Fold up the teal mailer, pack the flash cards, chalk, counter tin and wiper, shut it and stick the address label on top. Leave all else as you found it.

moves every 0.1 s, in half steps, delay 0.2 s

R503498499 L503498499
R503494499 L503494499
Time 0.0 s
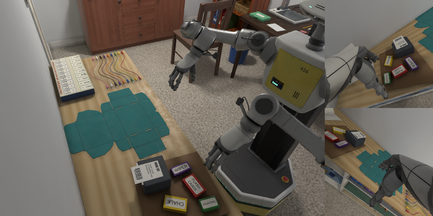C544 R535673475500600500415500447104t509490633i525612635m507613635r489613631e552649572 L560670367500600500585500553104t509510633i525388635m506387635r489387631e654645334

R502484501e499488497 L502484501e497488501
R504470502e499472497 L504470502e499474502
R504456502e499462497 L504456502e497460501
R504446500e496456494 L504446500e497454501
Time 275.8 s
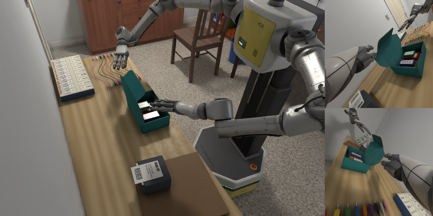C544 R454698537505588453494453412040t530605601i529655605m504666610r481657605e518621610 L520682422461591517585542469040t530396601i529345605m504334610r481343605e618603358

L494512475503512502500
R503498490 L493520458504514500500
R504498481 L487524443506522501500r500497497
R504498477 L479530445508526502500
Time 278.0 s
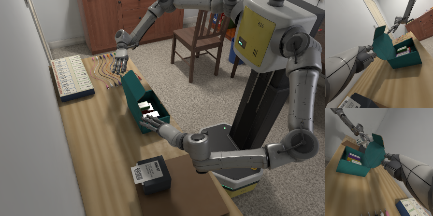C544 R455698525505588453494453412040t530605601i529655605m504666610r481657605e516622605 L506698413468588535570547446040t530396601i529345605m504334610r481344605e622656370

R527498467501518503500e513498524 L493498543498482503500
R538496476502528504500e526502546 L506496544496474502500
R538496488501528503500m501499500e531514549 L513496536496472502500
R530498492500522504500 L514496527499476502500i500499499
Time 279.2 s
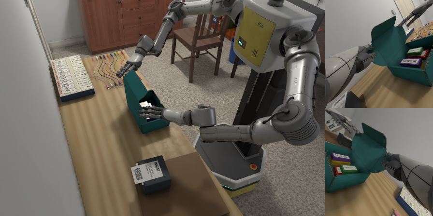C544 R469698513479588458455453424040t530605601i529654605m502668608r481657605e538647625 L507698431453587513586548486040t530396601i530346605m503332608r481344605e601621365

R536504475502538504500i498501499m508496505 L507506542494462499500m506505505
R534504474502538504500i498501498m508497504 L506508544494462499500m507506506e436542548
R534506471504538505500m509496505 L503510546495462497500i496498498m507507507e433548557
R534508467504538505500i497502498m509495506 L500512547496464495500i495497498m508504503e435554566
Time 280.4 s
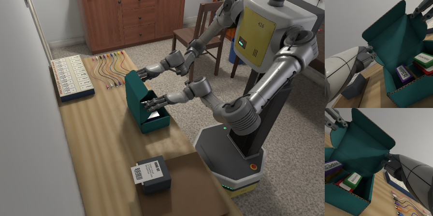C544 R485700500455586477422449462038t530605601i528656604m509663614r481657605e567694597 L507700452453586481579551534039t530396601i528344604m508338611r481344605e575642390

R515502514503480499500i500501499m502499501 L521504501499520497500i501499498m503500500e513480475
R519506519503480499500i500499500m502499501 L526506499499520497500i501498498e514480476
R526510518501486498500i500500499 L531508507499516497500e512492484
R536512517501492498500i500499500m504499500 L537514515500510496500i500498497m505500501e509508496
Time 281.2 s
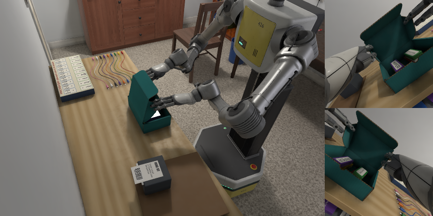C544 R495704506459587474426452453039t530605601i529655604m504665611r481657605e572690608 L518704455453587487583549525041t530396601i529344603m505334608r481344605e579643387

Li500501501m505503504
R505502499503496499500m506499501 L506504506499504495500
R521508508506496494500 L520510510501506491500
R532514517509494489500m506498502e490478532 L534516513502508485500
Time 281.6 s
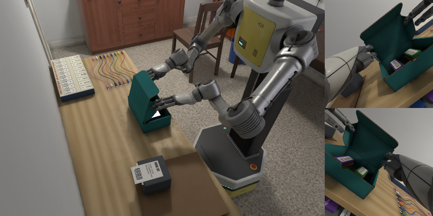C544 R495704506460588474426452452040t530605601i529655604m504666609r481657605e572690609 L518704455453587487584549525040t530396601i529345605m504334609r481344605e579643387

R535520523510488487500 L542520511503512483500
R530524527510482487500m506497503 L543524507503516483500
R529528525510484487500 L537530504501516482500e512488484
R526530518510492487500m505498502 L531532507501510482500m505502502e503494495
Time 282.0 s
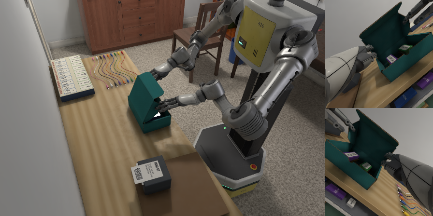C544 R502709511469592476426461445039t530605601i529655604m505666610r481657605e571685617 L526708457461592492590540520039t530396601i529345605m505335611r481344605e582644384

R522526506509502489500m502499501 L521528512502498485500e495510509
R519520495507514492500m496501499 L511522516502486489500m497498498e489528526
R518510485505526496500m495502498 L501510522500474496500m495498497e481542543
R522500483503530499500 L503500525500470500500e479546550
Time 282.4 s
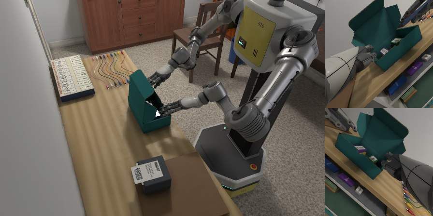C544 R507715513476595482423470444039t530605601i529655604m509664612r481657605e572685617 L531715459471596493593530522039t530396601i529345605m509336612r481344605e582646386

R536492498502520501500 L526492527500480500500m498499499e488538539
R543486521 L545486518e500524519
R526484553 L556484489e517506487
R499484572499498502500 L552484464e530490462
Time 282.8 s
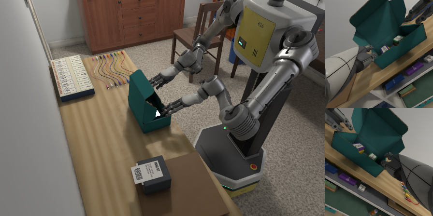C544 R513714514474596487415471456039t530605601i529655604m505666610r481657605e579691612 L536714464473596490589529535040t530396601i529345605m505334610r481344605e579654393

R477480561497490505500 L537486462500504500500e529480459
R468476537497480510500 L524492475498508499500
R463476519494472513500 L517494491499512497500
R460474509492468516500 L513494501499514497500
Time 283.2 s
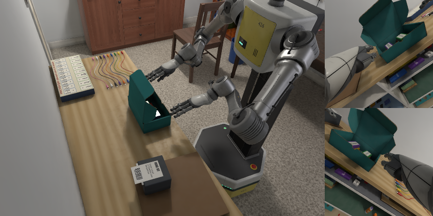C544 R510710526472594483420467450039t530605601i529655604m505666610r481657605e580681627 L544711458472596490590529532040t530396601i529345605m505334610r481344605e585651386

R458472503491468518500 L511492502501514498500
R460472501490468517500 L512494503501514498500
R460474501491466515500 L512496503501514498500
R458472503491466518500 L510496503501514498500e500478488
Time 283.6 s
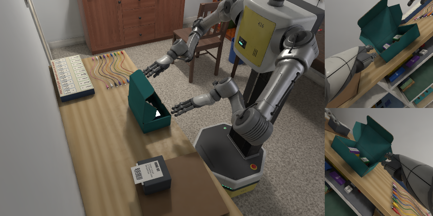C544 R501705526466590472436457436039t530605601i529655604m505666610r481657605e576672633 L546710458473596492593528524040t530396601i529345605m505334610r481344605e586648383

R457474502491466518500 L510494503501514498500e498474487
R457474502491466515500 L512494503501514498500
R457474502491466515500 L512494503501514498500
R458472500492466516500 L511496502501514498500
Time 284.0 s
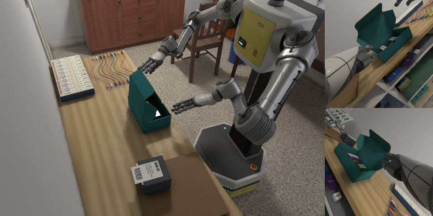C544 R491699526465583456463445425039t530605601i529655604m505666610r481657605e565659638 L548709459474596496596527513040t530396601i529345605m505334610r481344605e587643380

R457472502491466518500 L511494502501516498500
R457474502491466515500 L511494502501516498500
R457474502491466515500 L511494504501514498500
R457472502492468516500 L511496504501514498500e501478491
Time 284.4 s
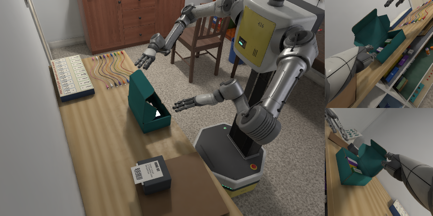C544 R481693526467575442491437423039t530605601i529655604m505666610r481657605e554649637 L550708460474597499597526502040t530396601i529345605m505334610r481344605e588639377

R458472500492468516500 L512496503501514498500e501476491
R462474501493470515500 L511494502501512498500
R478484498498480508500 L507496500501508498500
hold
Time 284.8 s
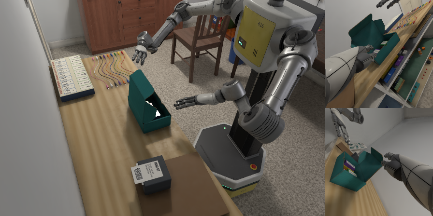C544 R472687526474567431517433428039t530605601i529655604m505666610r481657605e542645630 L552708461476597502597524492040t530396601i529345605m505334610r481344605e589635376

L503498499
R504498500
hold
hold
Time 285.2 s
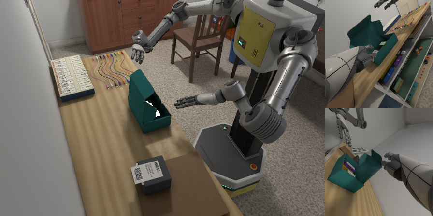C544 R471686526476567430520433429039t530605601i529655604m505666610r481657605e540644629 L552707461476597502597524491040t530396601i529345605m505334610r481344605e589635375

L501500498
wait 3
Rt499496504i500498503m500499501
Rt494474522i499492510m500491509r501496504
Rt487438535i498477522m501475519r503487512
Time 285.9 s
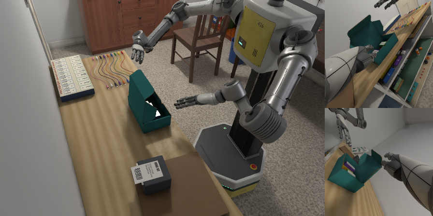C544 R471687526476567430520433428039t530605601i529655604m505666610r481657605e540644629 L552708461476597502597524491040t530396601i529345605m505334610r481344605e589635375

Rt482404528i497467524m501465519r506471520
Rt485416512i497468519m501465515r506467518
Rm501472507
Rt496475495i499491504r502488504
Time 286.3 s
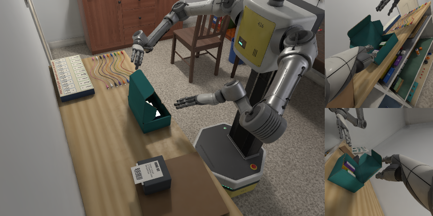C544 R471687526476567430519433428074t518547636i527632625m506641628r484642620e540644629 L552708461476597502597524491040t530396601i529345605m505334610r481344605e589635375

Rr501494501
Rt500497499i500497501m500498500r500496501
R489490479499504495500t501504500i500494501m500495500r500494500 L494498482500498507500
R471476452498512487500t501506500m500495500r500494500 L479498457500494519500
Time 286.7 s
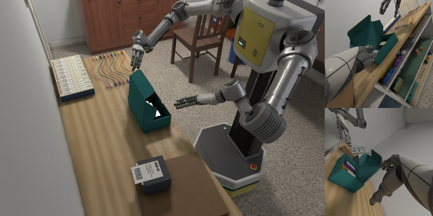C544 R471687526476567430519433428104t509492634i525613635m507613635r489616631e540644629 L552708461476597502597524491040t530396601i529345605m505334610r481344605e589635375

R460466431497516482500t501505500i500495500m500494500 L471500440501490526500e540496473
R457462425498518480500i500496500m500494500r500495500 L469502435500490528500e538496476
R464470427499516483500t500505500i500498500m500498500r500496500 L467500438500490528500e535500481
R477478430498514485500t500511501i500495501m500497500 L464498443500490528500e529500483
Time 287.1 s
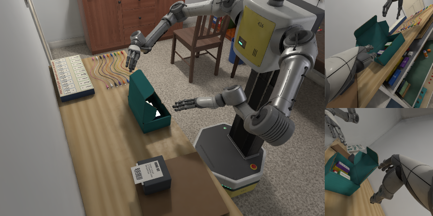C544 R464682515477569431506430428092t510498634i525605636m507607635r489608631e534644622 L547707452463593501593537495040t530396601i529345605m505334610r481344605e597634370

R495488434499510490500t500499500i500499500m500499500 L459492459498488522500e509504496
R510498441 L453488481499486513500e488508509
R520506447500502500500i500502499 L452484502500486507500e471508517
R524510449t500498500 L453482512501486503500
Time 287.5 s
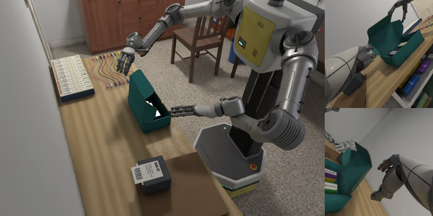C544 R460679501478571433493430429085t511502634i525602636m507604635r489605631e529646614 L537706441448585496585553502040t530396601i529345605m505334610r481344605e599635369

R520508463 L465486512500490500500
hold
hold
hold
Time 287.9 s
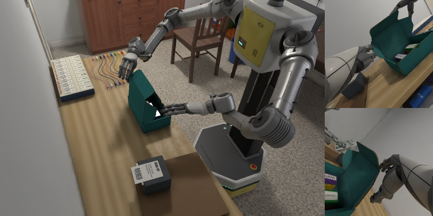C544 R464681492478571433493430429089t510498634i525603635m507604635r489605631e528649610 L529704442447584493584554509040t530396601i529345605m505334610r481344605e595636372

R503498499
R503498499 L497498501
R507498497 L485496498
R512498496500502500500 L473492495
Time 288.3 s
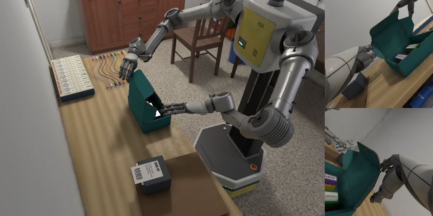C544 R464681492478571433493430429089t510498634i525603635m507604635r489605631e528650610 L529703443447584492584554509040t530396601i529345605m505334610r481344605e594636372

R516498493 L468490495e485482502
R516498493 L470492496501498498500e482484506
R514498497500502500500 L472494504501494498500e479496511
R514498497 L477494512500490500500e474508520
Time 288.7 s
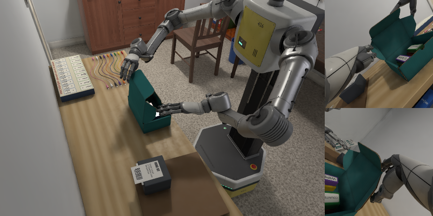C544 R466681491477571433492430429089t510498634i525604635m507604635r489605631e529651611 L523702442447584492584554510040t530396601i529345605m505334610r481344605e592633373

R511500497 L481496519500486500500e470518526
R509500496500502500500 L484496523501484498500e469524533
R509498496 L487498525501482498500e469528535
R512498496498502499500 L489498526501480498500e467530539
